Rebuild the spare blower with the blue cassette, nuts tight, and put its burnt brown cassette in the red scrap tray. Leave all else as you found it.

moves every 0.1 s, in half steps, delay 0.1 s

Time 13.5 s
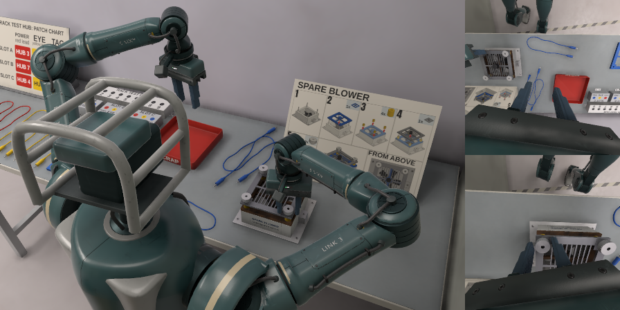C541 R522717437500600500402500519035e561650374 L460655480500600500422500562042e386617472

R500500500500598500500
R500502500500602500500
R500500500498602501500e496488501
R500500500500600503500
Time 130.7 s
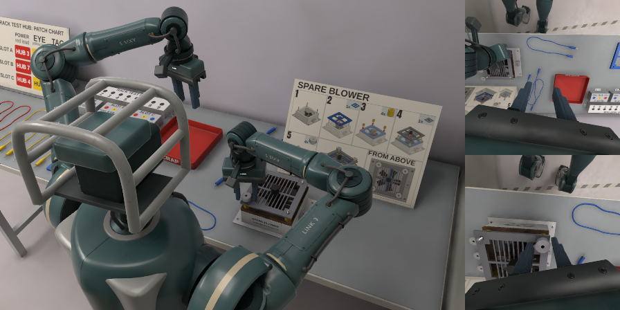C541 R495716451501600500406501534036e546656397 L460655480500600500422500562042e386617473

R500500500500602503500
R500500500500602500500
R500500500500600500500
R498500501498602501500
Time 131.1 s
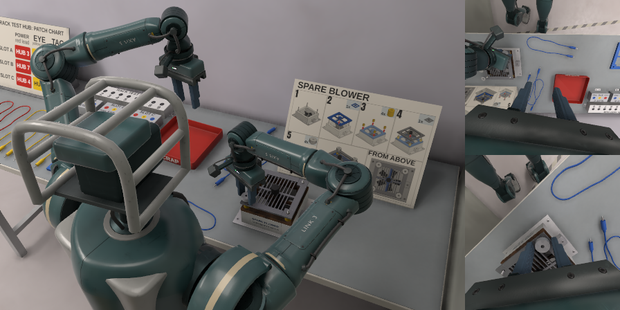C541 R495716451500600500456500590036e546653397 L460655480500600500422500562042e386617473

R499500498498602501500
R499500498500602500500e496482498
R500500500500600500500
R500500500500600500500
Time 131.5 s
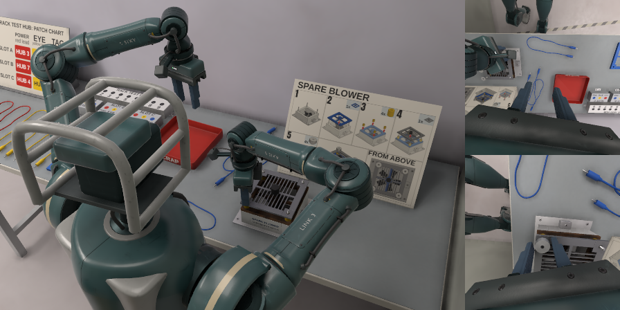C541 R495716451500600500523500597036e546651397 L460655480500600500422500562042e386617473

R500500500498602501500
R500500500498602501500
R500500500500600500500
R500500500500600500500e494480499
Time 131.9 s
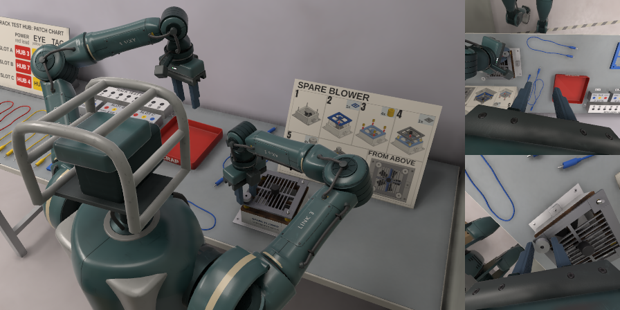C541 R495716451500600500589500545036e545648397 L460655480500600500422500562042e386617472

R500500500500602500500
R500500500498602501500
R500500500498600501500
R500500500500602500500
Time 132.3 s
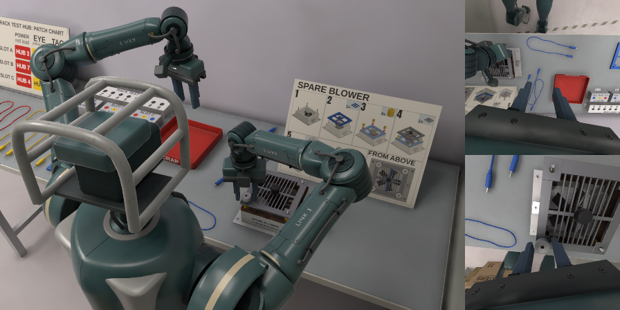C541 R495716451500600500595500470036e543644396 L460655480500600500422500562042e386617473

R500500500500602500500
R500500500498602501500e487474499
R500500500498602501500
R500500500500602500500
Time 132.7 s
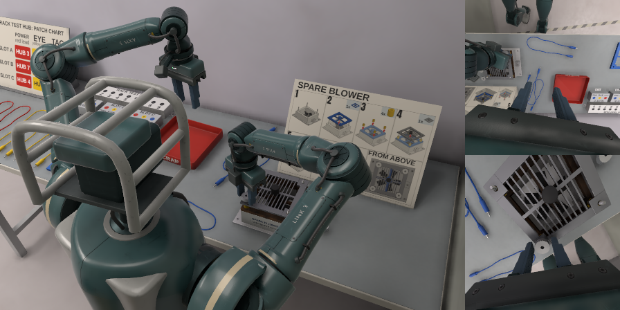C541 R495716451499600500547500412036e541639396 L460655480500600500422500562042e386617473

R500500500499600498500
R500500500498600501500
R500500500498602501500
R502500499500596500485
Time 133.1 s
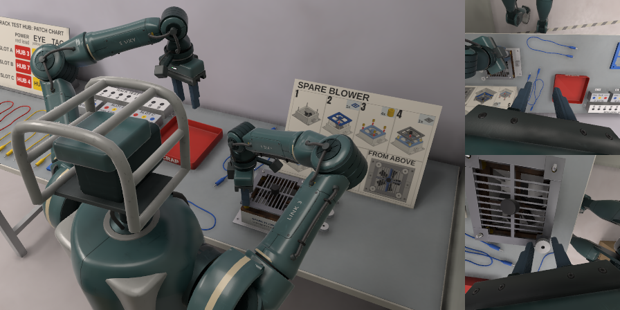C541 R495717451500600500471500404036e538634396 L460655480500600500422500562042e386617473

R500500500500560500500
R500500500500526500500
hold
hold
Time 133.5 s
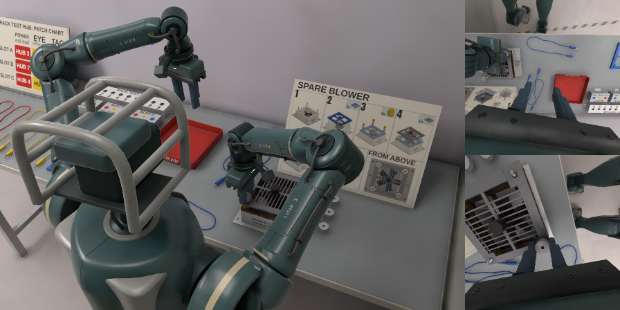C541 R495716451500600500445500417026e537632396 L460655480500600500422500562042e386617473

R500500500500500500493
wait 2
R500500500500456500504
R500500500500412500500
R500500500500400500500
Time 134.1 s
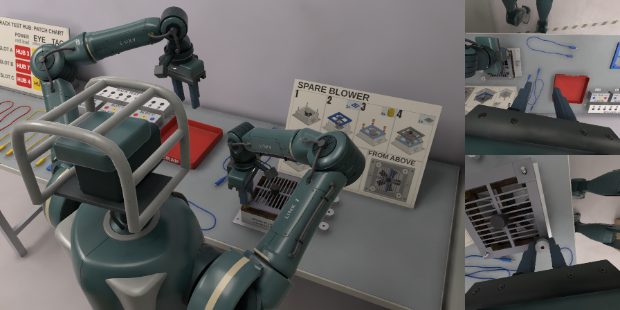C541 R495716451500600500466500406026e537633396 L460655480500600500422500562042e386617473

R500500500500400500500
R500498500500398500500
R500498500502398499500
R500498500503398500500
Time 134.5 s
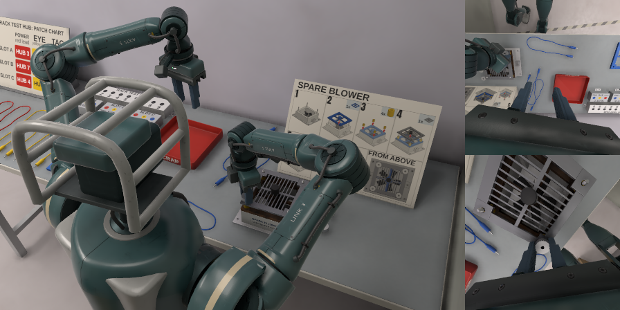C541 R495716451500600500550500413026e541640396 L460655480500600500422500562042e386617473

R500498500500400500500e507516500
R500498500500398500500
R500498500501398502500
R500498500501400502500
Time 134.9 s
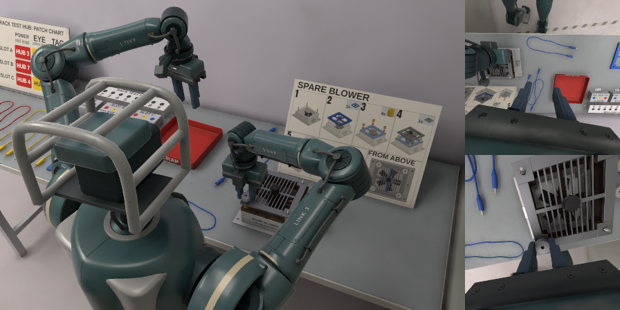C541 R495716451500600500596500473026e543644396 L460655480500600500422500562042e386617472

R500498500502400499500
R500498500502398499500e506508498
R500498500500398500500
R500498500500398500500
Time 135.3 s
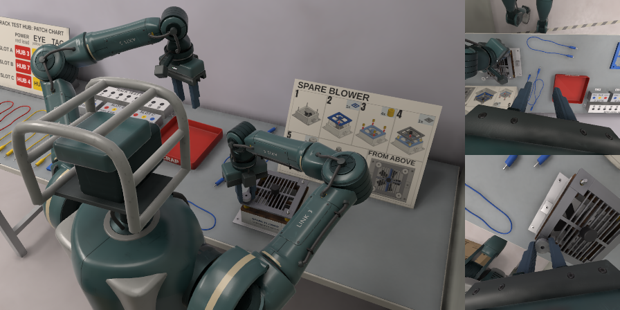C541 R495716451500600500588500548026e544647397 L460655480500600500422500562042e386617472

R502498499501400502500
R502498499501398502500
R500498500502398499500
R500498500502398499504
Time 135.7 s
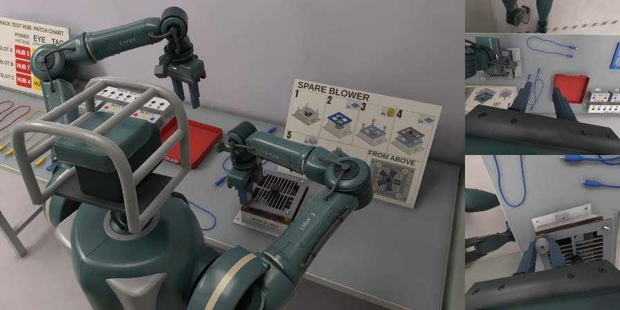C541 R495716451500600500529500596025e546651397 L460655480500600500422500562042e386617472

R500498500502398499500e500508503
R500498500502398499500
R500498500502398499500
R500498500502400499500
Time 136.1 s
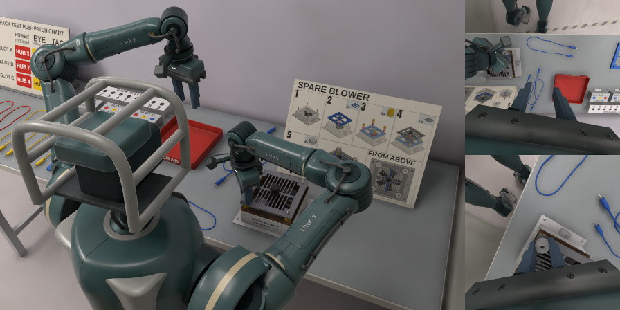C541 R495716451500600499454501589025e546654397 L460655480500600500422500562042e386617473

R500498500503398500500e502504499
R500498500501398502500
R500498500500398500500
R500498500502398499500
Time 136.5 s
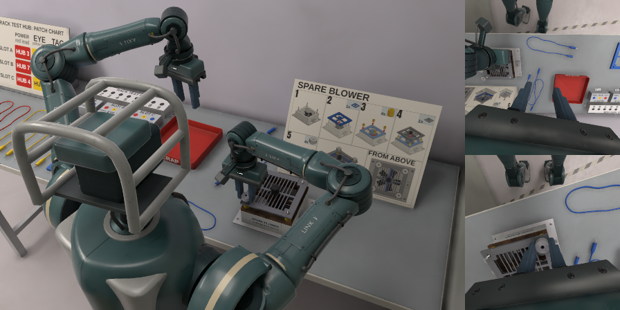C541 R495716451500600500405500531025e546656397 L460655480500600500422500562042e386617472

R500498500503406500511
R500498500500440500500
R500500500500480500500
R500502500500536500500
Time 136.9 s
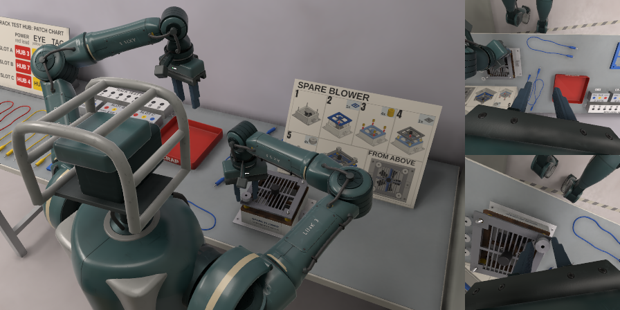C541 R495716451500600500401500485036e547657397 L460655480500600500422500562042e386617472

R500500500500580500500
R500500500500598500500e497484500
R500500500498602501500
R500500500498600501500
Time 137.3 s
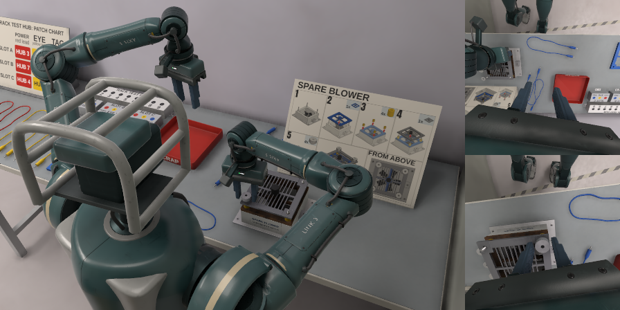C541 R495716451500600500414500551036e546655397 L460655480500600500422500562042e386617472

R500500500498602501500
R500500500500602500500
R500500500500600500500
R500500500498600501500
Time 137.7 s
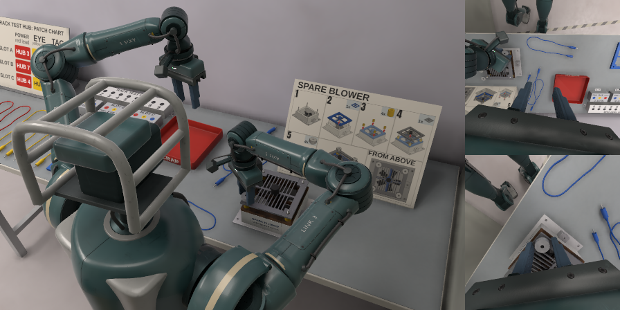C541 R495716451500600500474500597036e546653397 L460655480500600500422500562042e386617472

R500500500498602501500e496480498
R500500500500602500500
R500500500500602500500
R499500498498602501500
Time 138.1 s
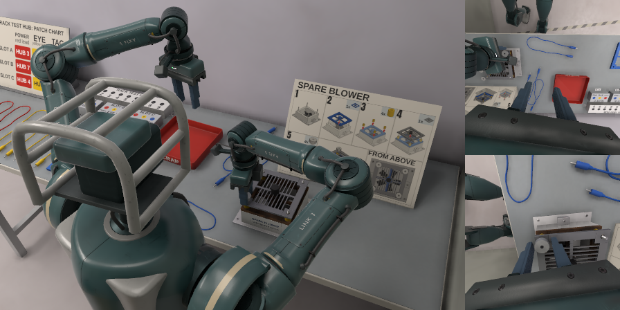C541 R495716451500600500550500587036e545650397 L460655480500600500422500562042e386617472

R500500500498602501500
R500500500500600500500
R500500500500600500500
R500500500500602500500
